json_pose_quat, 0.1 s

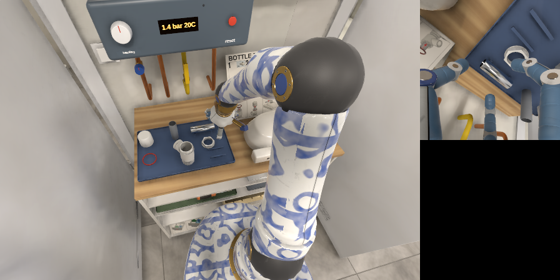R 530 27 122, 38 0 -93, -27 96 -11, 69, tips 0 -42 147, 37 21 147, -37 22 146. Base. Camera 13 140 713, 60 -9 -80, -14 -99 0
{"arm": {"position": [0.530, 0.027, 0.122], "rotation": [0.190, -0.145, 0.971, -0.031], "gripper": 0.069, "thumb": [0.000, -0.042, 0.147], "index": [0.037, 0.021, 0.147], "middle": [-0.037, 0.022, 0.146]}, "base": [0.000, 0.000, 0.000]}

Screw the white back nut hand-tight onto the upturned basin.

{"arm": {"position": [0.528, 0.064, 0.091], "rotation": [0.116, -0.231, 0.966, -0.019], "index": [0.037, 0.022, 0.147], "middle": [-0.037, 0.021, 0.146]}, "base": [0.000, 0.000, 0.001]}
